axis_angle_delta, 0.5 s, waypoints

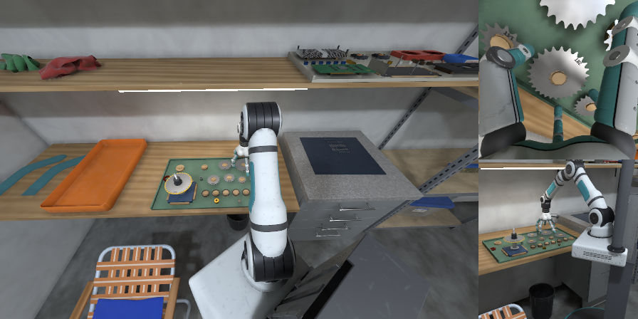R 556 -304 50, 0 0 -100, 70 72 0, 122, tips 0 -69 147, 110 -35 132, 40 56 147, -41 56 147, -110 -36 132. Base. Camera 8 137 781, 57 -42 -71, -59 -81 0

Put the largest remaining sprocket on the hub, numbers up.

position: 0.0 0.1 -2.0; gripper: 12.2; thumb: 0.0 0.0 0.0; index: 0.3 -0.1 -0.4; middle: 0.0 0.0 0.0; ring: 0.0 0.0 0.0; little: -0.4 -0.1 -0.4
base: 0.0 0.0 0.0
